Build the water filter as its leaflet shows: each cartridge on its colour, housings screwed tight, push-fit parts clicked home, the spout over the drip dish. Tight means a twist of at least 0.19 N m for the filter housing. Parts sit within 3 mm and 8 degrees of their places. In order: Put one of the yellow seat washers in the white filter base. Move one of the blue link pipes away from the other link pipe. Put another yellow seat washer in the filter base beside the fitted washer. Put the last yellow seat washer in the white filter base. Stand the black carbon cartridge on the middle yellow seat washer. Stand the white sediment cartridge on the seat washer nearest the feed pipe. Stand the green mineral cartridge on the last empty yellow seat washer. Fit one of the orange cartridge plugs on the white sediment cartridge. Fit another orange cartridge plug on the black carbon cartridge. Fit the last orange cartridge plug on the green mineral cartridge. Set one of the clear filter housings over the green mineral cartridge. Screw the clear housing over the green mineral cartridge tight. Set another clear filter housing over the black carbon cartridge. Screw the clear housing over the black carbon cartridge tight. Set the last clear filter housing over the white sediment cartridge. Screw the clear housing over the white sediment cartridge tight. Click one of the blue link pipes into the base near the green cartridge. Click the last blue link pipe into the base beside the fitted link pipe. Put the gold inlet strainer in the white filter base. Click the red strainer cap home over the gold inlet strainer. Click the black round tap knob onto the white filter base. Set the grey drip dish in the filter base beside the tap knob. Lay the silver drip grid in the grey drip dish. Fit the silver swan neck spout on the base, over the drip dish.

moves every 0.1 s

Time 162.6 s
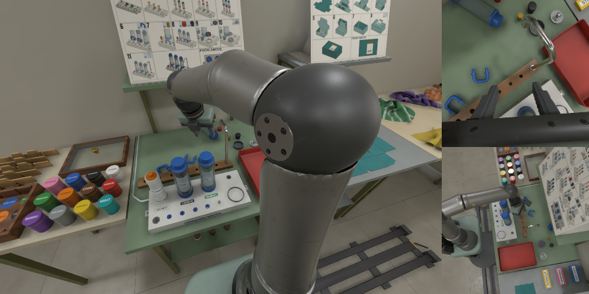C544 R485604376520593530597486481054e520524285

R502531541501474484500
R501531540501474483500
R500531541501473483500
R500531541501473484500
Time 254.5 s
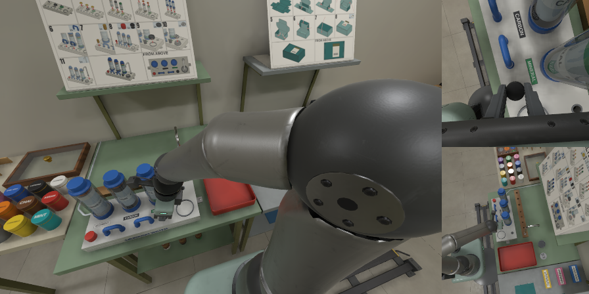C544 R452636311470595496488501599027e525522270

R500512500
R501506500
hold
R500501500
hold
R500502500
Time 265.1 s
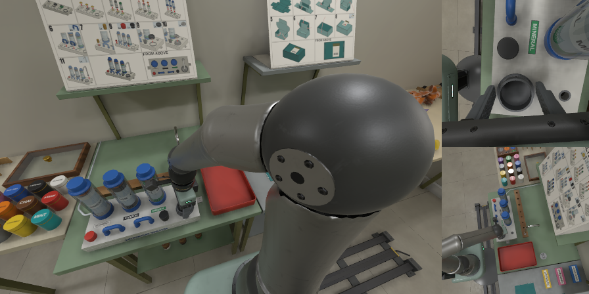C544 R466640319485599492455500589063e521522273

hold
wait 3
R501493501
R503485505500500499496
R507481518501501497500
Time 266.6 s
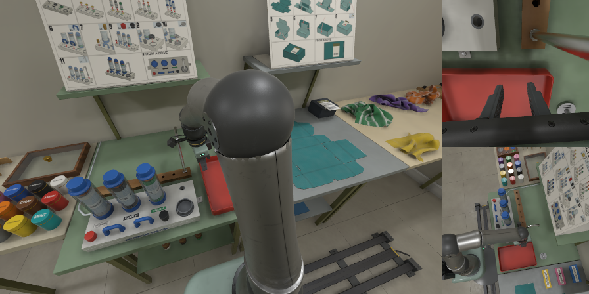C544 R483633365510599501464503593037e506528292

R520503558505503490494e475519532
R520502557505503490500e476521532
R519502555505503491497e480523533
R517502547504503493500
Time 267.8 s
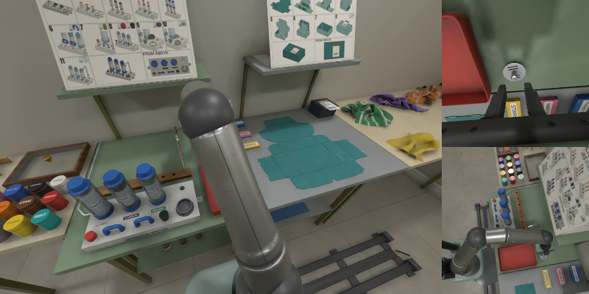C544 R496637400530595509471500596028e493543314

R508525502
R507522501
R505516501
R503509501
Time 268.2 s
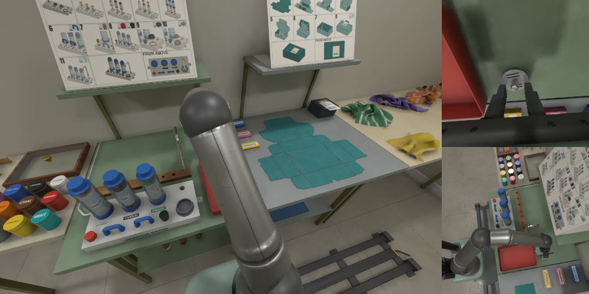C544 R499646401530595509471500596028e493546318

R502504501
R501502500
R500501500
hold
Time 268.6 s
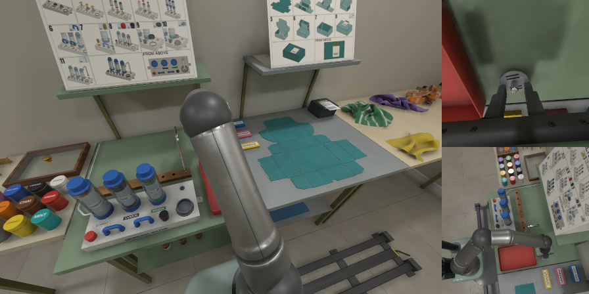C544 R499647401530595509471500596028e493546318

R500500500501500500481
hold
hold
hold
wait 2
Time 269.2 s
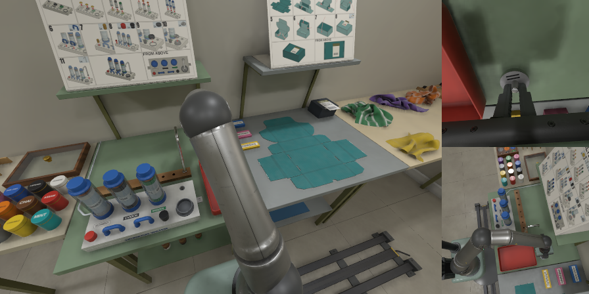C544 R499647401530595510471499596011e493546318

R499491499
R498481497
R495472486
R491467475
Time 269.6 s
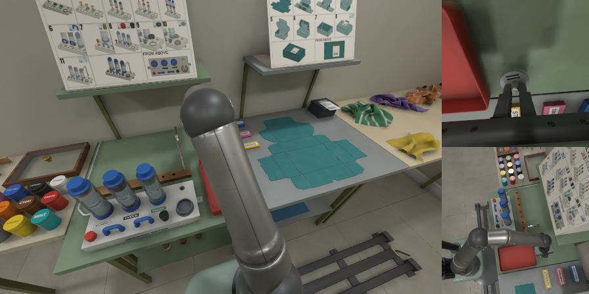C544 R498640398530595510471499596011e494542313

R487466463
R484470456e508477460
R482475451
R481480450
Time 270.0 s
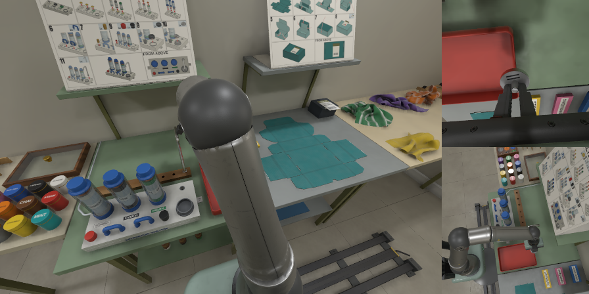C544 R491627380530595510471499596011e499532296

R481485449
R481489447
R480493446
R480497446
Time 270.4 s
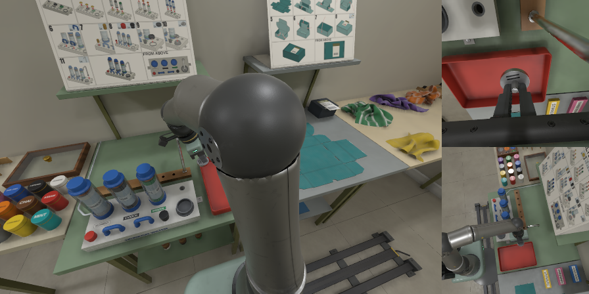C544 R483621356530595510471499596011e508525282

R480503447
R481508447
R481513448
R482517451
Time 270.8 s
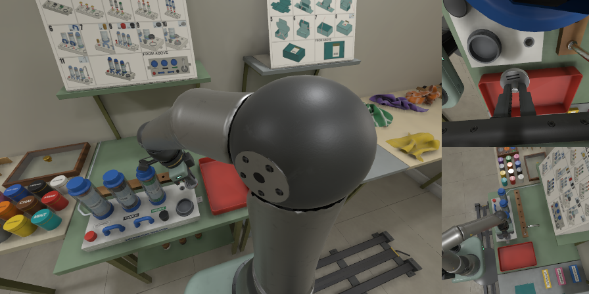C544 R475625333530595510471499596011e515523274

R485520462
R490519475
R495511488
R499503496
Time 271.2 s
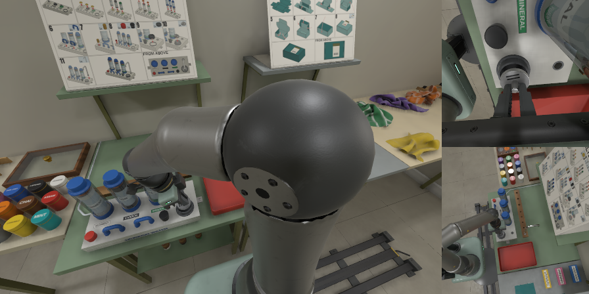C544 R470632321530595510471499596011e513523273

hold
hold
hold
R500502501
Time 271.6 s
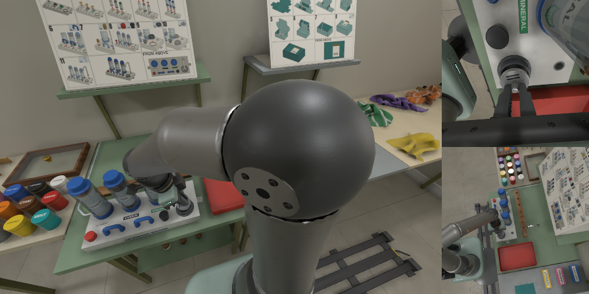C544 R470632321530595510471499596011e513523273

R501505501
R501506500
R500505500
R500505500
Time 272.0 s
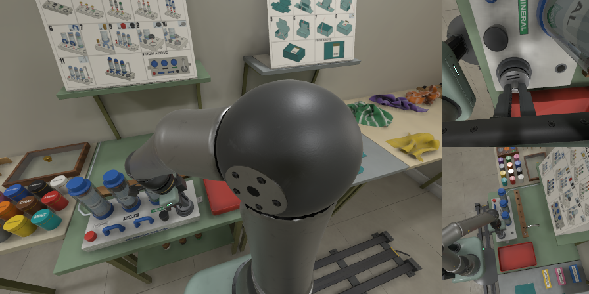C544 R470634321530595509471499596011e512524274

R500506500
R500506500
R500506500
R500505500
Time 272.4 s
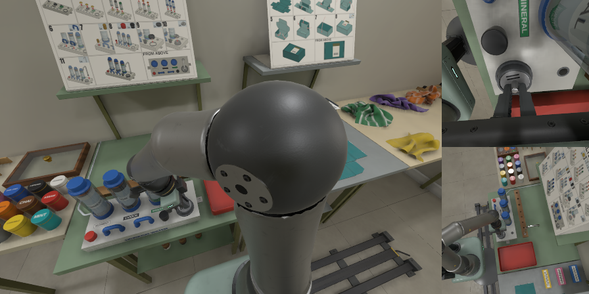C544 R470637321530595509471499596011e510524274

R500504499
hold
R500501500
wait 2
R500500500500500500507
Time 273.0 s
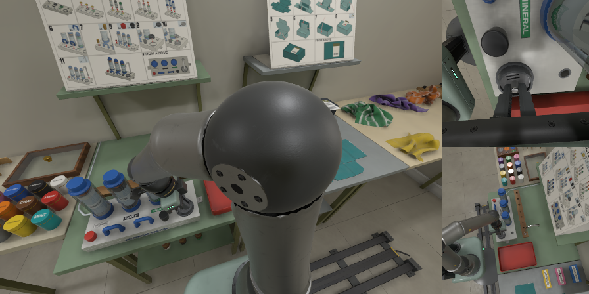C544 R470638321530595509471500596011e509524274

hold
hold
hold
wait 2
R498492501500501501500
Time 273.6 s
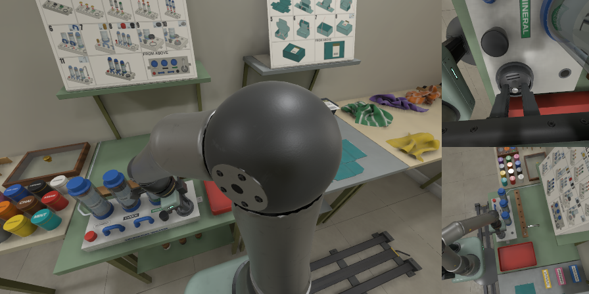C544 R470637321530595509471500596018e509524274

R497482502500504501500
R497472507501512503500
R496465514503521505503
R496459519504527506500
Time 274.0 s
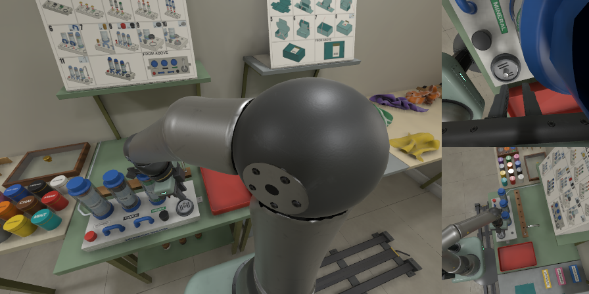C544 R469624325525597506495496600021e515523273

R495458521504530507500
R494461524504531507500
R494467527504531507503
R493477533504531506500
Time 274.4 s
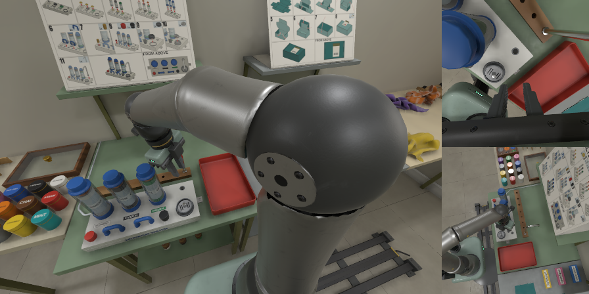C544 R466607336516599502542492590024e518523274

R492486538502531505500
R491491542501531505500e473507517
R491491543501531506503e472508518
R491484541500532505500
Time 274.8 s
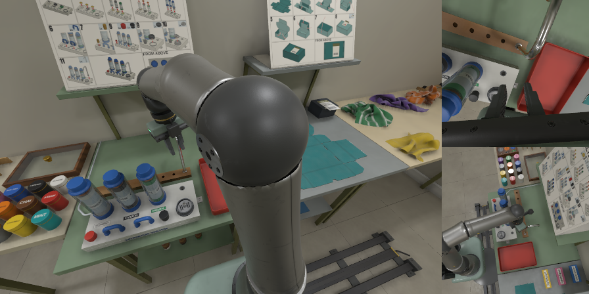C544 R462602355508600497580496560027e507526281

R492479538500531504500
R494486530500524504500
R496496520500517503500
R498501510500509501500
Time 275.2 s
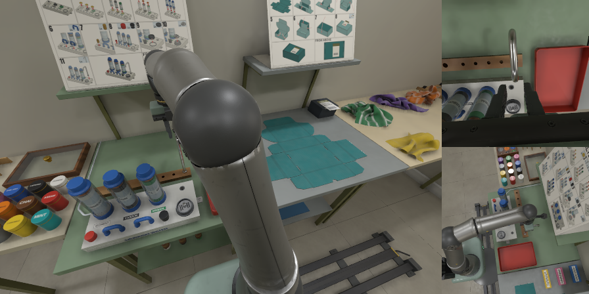C544 R459598366502600494595500530027e499530289

R499501503500503500500
hold
hold
R500512499
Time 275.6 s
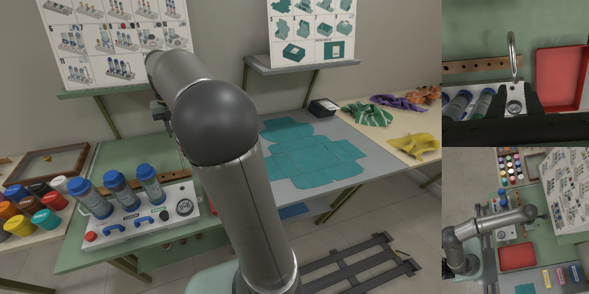C544 R459598367502600494596500529027e498530290

R501524498
R501527498500500501500
R501524498
R500517499
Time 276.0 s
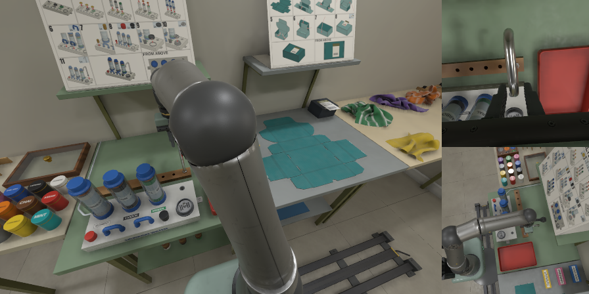C544 R460609366501600494596501529027e498530290

R500510499
R500504499
R500501500
R500501500
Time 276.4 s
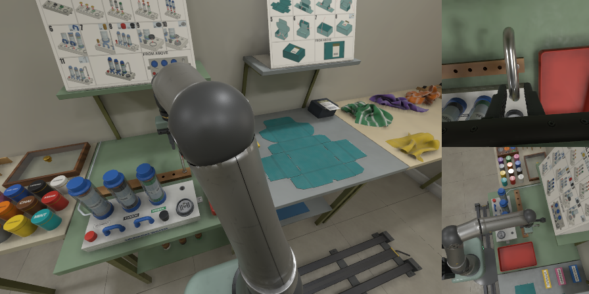C544 R460611366501600494596501529027e497531290

R500500500500500500473
R500500500
hold
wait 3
R500493501
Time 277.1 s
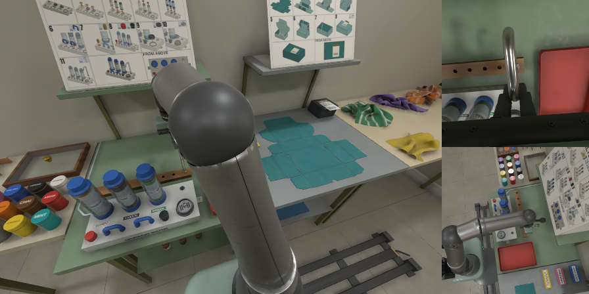C544 R460611366501600495596501529011e497531290

R500485501
R500475501500499500500
R500464501500496501500
R500477497500485501500
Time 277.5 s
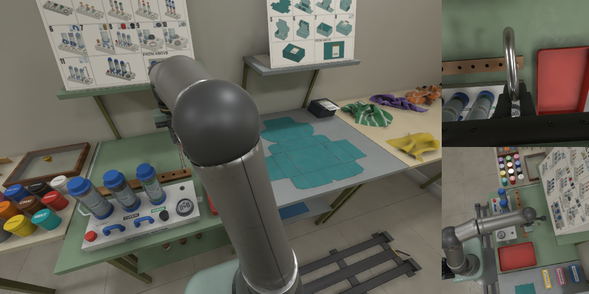C544 R460603366501600495595501532011e499530290

R500489494500474501500
R501493491500470501500
R501497490500469501500
R500500490500468502500
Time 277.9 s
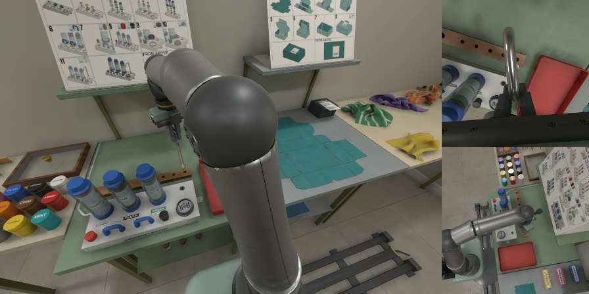C544 R460599362501600495573502569011e503528287

R501500491500467502500
R501499492500468502500
R501499491500468501500
R501499490501468501500
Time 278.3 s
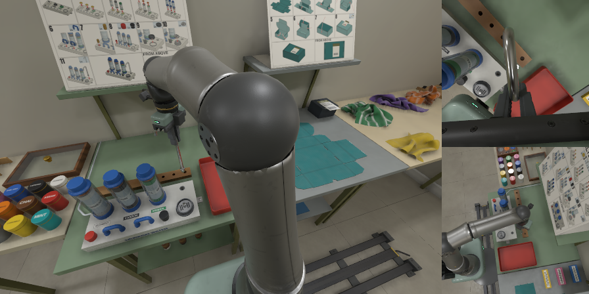C544 R460599359501600496531503595011e507526285

R501499490500468501500
R501499490500467501500
R501499492500467501500
R501499491500468501500
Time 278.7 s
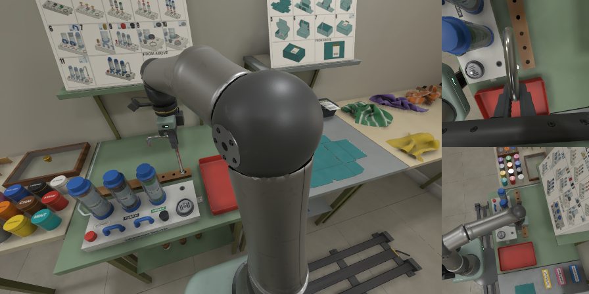C544 R461599354501600497481503598011e511525283

R501499491500468501500
R501499490501468501500
R501499490501468501500
R500499491500467501500
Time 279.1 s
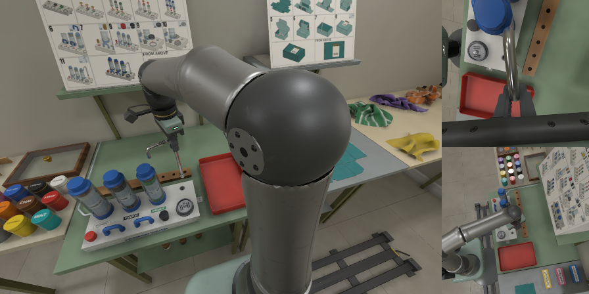C544 R461599350501600499436502577011e514524280

R501499491500467501500
R501499491500468501500
R501499491500468500500
R501500491500468500500
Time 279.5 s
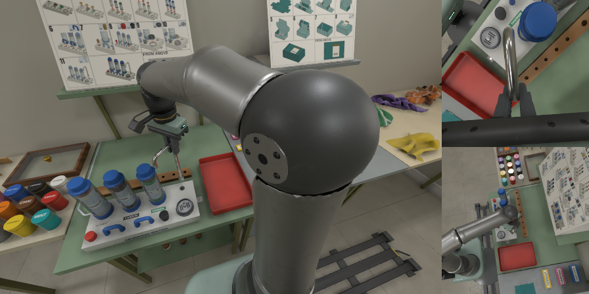C544 R462598346501600499407501537011e517523277

R501499491500468501500
R501499491500468501500
R501500491501469500500
R501504492501474500500
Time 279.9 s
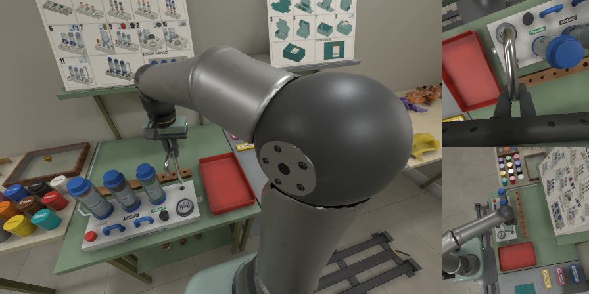C544 R462598342500600500401500488011e520523275

R500508494500481500500
R499506498500490500500
hold
hold
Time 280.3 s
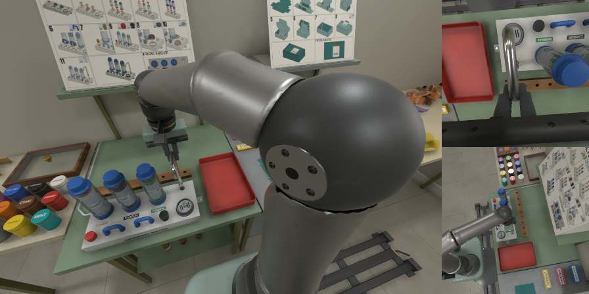C544 R462600341500600500404500470011e520523274

hold
R501502499
R501504499499500500500
R500505499
R500506500
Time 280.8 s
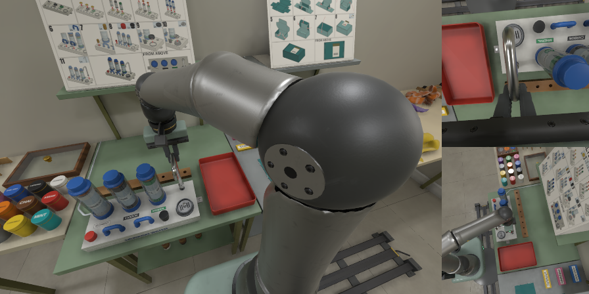C544 R462602340500600499404500471011e520523274

R500506500
R500505500
R500505500
R500506500
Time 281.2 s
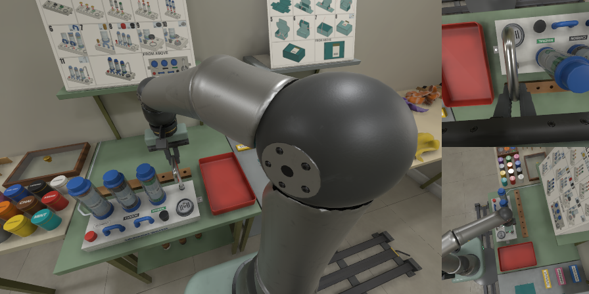C544 R462604340500600500404500471011e520523275

R500506500
R500505500
R500504500
hold
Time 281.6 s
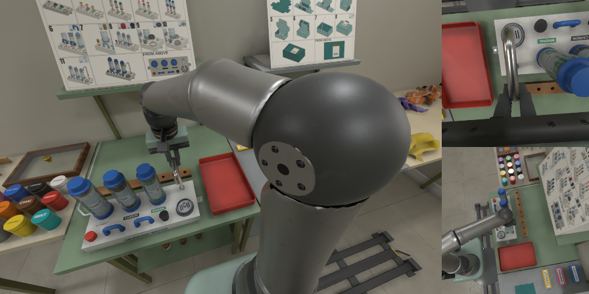C544 R462607340500600500404500471011e519523275

hold
R500500500
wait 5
R500504500
R500509500
R500512500
R500515500
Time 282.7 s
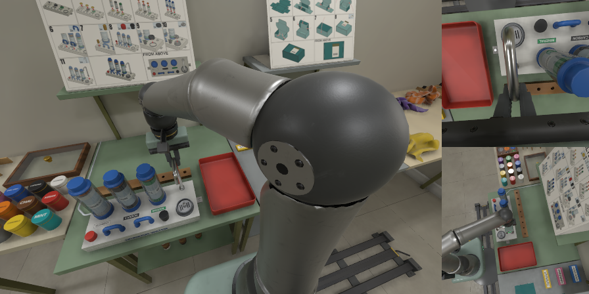C544 R462607340500600500404500471011e519523276

hold
hold
R500511501
R500508501
R500507501
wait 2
R500503501
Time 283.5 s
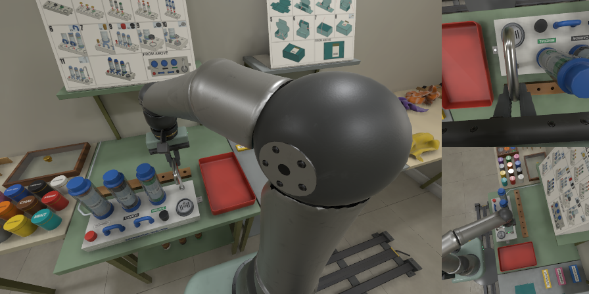C544 R462607340500600500404500471011e519523275

R500499501
R500498501
hold
hold
R500500500500500500500
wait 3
R500500500500500500510
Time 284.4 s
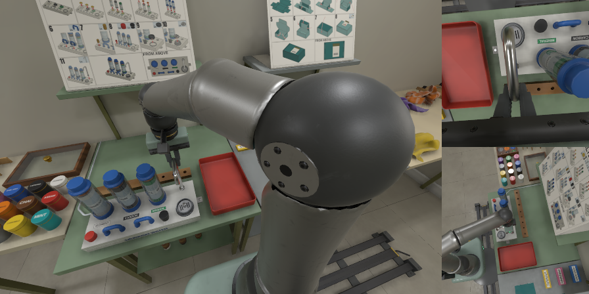C544 R462607340500600500404500471011e520523275

R500500500500500500509
hold
hold
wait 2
R500493500
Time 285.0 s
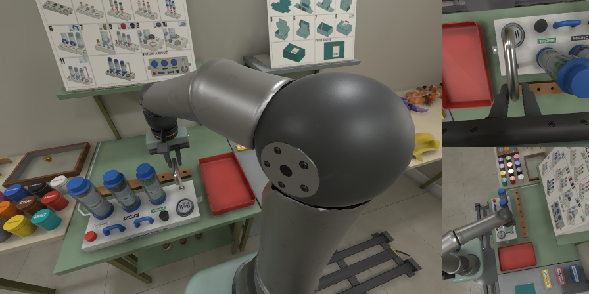C544 R462607340500600500404500471020e520523275

R500484500499500500503
R501475498
R502468494500500500520
R506465482
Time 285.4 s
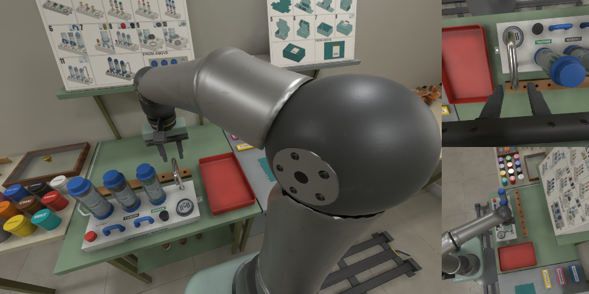C544 R463596339500600500404500471043e522522273

R509466470500500500524
R512469462
R512473460500500500513
R510479465
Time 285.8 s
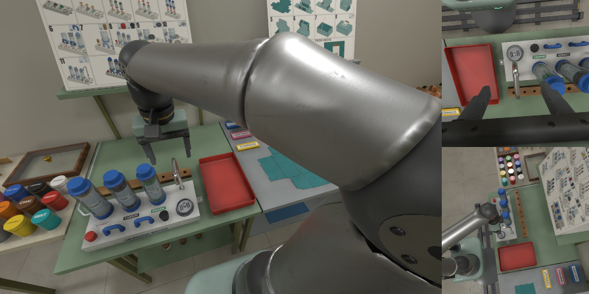C544 R467582323499600500404500471080e534522262

R508485474
R504492487
R501497496
hold
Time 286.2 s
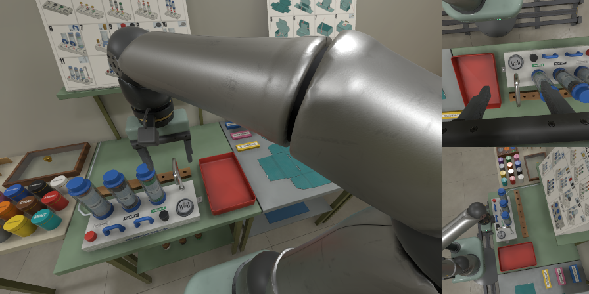C544 R470578316500600500404500471080e539523258

hold
hold
hold
hold
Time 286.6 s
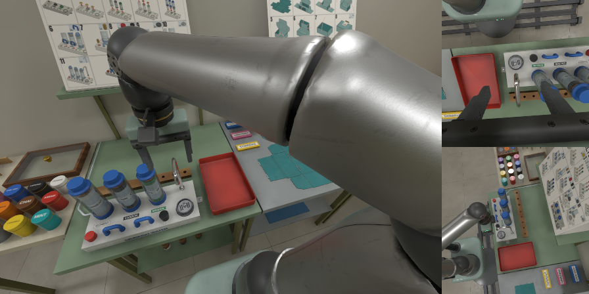C544 R470578316500600500404500471080e539523258

hold
hold
hold
hold
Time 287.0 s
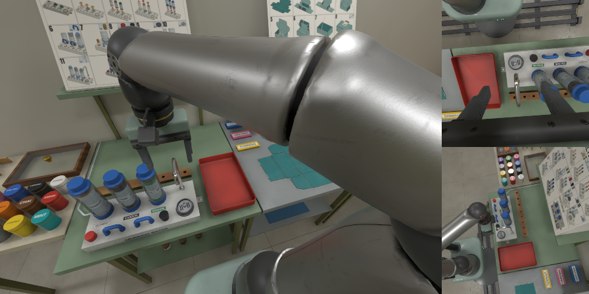C544 R470578316500600500404500471080e539523258

done
